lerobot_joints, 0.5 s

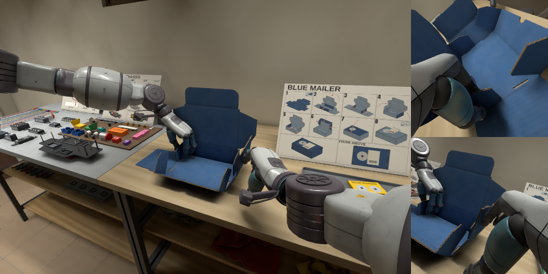R joints 44 69 -70 124 -28 -24 109, 564 -176 932, 38 46 -80, 84 19 51, 60, tips 21 4 153, 21 115 155, 8 54 93. L joints 84 40 -94 80 113 -48 -68, 711 114 873, 7 -2 -100, 3 100 -1, 0, tips 19 -47 152, 28 -64 153, 6 -65 153. Torso joints 547. Base. Camera 116 -264 1279, 82 38 -43, 40 -92 -4
{"right_j1.pos": 43.8, "right_j2.pos": 69.4, "right_j3.pos": -70.0, "right_j4.pos": 123.5, "right_j5.pos": -27.9, "right_j6.pos": -24.2, "right_j7.pos": 109.3, "right_grip.pos": 51, "right_thumb_x.pos": 21.3, "right_thumb_y.pos": 4.0, "right_thumb_z.pos": 153.5, "right_index_x.pos": 21.4, "right_index_y.pos": 115.1, "right_index_z.pos": 154.6, "right_middle_x.pos": 8.3, "right_middle_y.pos": 54.4, "right_middle_z.pos": 93.0, "left_j1.pos": 83.5, "left_j2.pos": 39.8, "left_j3.pos": -94.4, "left_j4.pos": 80.3, "left_j5.pos": 113.2, "left_j6.pos": -48.1, "left_j7.pos": -68.5, "left_grip.pos": 0, "left_thumb_x.pos": 18.9, "left_thumb_y.pos": -47.2, "left_thumb_z.pos": 152.1, "left_index_x.pos": 27.8, "left_index_y.pos": -63.6, "left_index_z.pos": 153.3, "left_middle_x.pos": 6.3, "left_middle_y.pos": -65.5, "left_middle_z.pos": 153.4, "t1.pos": 547.4, "forward.pos": 0.0, "left.pos": 0.0, "turn_left.pos": 0.0}

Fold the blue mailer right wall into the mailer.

{"right_j1.pos": 29.9, "right_j2.pos": 59.1, "right_j3.pos": -63.5, "right_j4.pos": 124.6, "right_j5.pos": -48.9, "right_j6.pos": -47.4, "right_j7.pos": 116.1, "right_grip.pos": 61, "right_thumb_x.pos": 21.3, "right_thumb_y.pos": -4.2, "right_thumb_z.pos": 153.4, "right_index_x.pos": 22.2, "right_index_y.pos": 124.2, "right_index_z.pos": 153.6, "right_middle_x.pos": 8.3, "right_middle_y.pos": 54.5, "right_middle_z.pos": 93.8, "left_j1.pos": 83.2, "left_j2.pos": 39.0, "left_j3.pos": -94.7, "left_j4.pos": 78.9, "left_j5.pos": 113.2, "left_j6.pos": -48.6, "left_j7.pos": -68.9, "left_grip.pos": 0, "left_thumb_x.pos": 24.1, "left_thumb_y.pos": -72.8, "left_thumb_z.pos": 142.3, "left_index_x.pos": 28.6, "left_index_y.pos": -48.5, "left_index_z.pos": 146.6, "left_middle_x.pos": 6.6, "left_middle_y.pos": -58.3, "left_middle_z.pos": 150.2, "t1.pos": 546.1, "forward.pos": 0.1, "left.pos": 0.0, "turn_left.pos": 0.0}
